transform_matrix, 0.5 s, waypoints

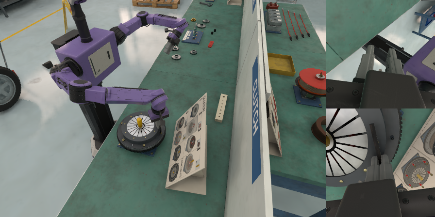R 613 -191 121, -3 3 -100, 64 77 0, 5. L 397 362 219, -24 -66 -71, -25 -67 70, 24. Base. Camera 936 -745 927, -32 61 -73, 90 44 -2
right matrix: -0.770 0.637 -0.034 0.613 0.636 0.771 0.025 -0.191 0.042 -0.002 -0.999 0.121; gripper: 0.005
left matrix: 0.940 -0.246 -0.236 0.397 -0.341 -0.666 -0.663 0.362 0.006 0.704 -0.710 0.219; gripper: 0.024
base: 0.000 0.000 0.000

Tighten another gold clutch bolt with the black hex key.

right matrix: -0.664 0.748 -0.004 0.615 0.748 0.664 0.001 -0.187 0.003 -0.003 -1.000 0.119; gripper: 0.000
left matrix: 0.936 -0.252 -0.247 0.397 -0.353 -0.662 -0.661 0.362 0.003 0.706 -0.709 0.220
base: 0.000 0.000 -0.001
